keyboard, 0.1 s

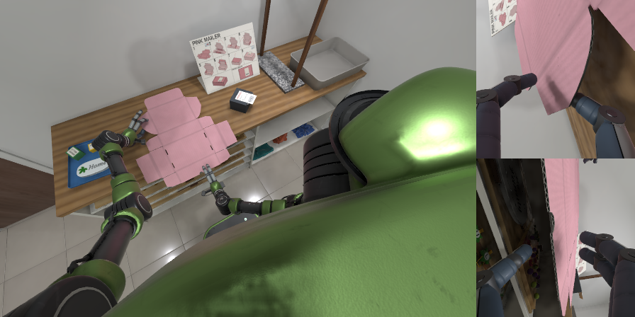R -173 834 328, -48 -10 87, 5 -99 -9, 59, tips 0 -38 146, 12 38 147, -12 37 147. L -504 698 536, 27 29 92, -28 94 -22, 49, tips 0 12 145, 12 -31 147, -12 -76 146. Base. Camera 1593, 0 90 43, 100 0 0

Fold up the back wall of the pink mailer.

R> d5 f1 s8 L> x1
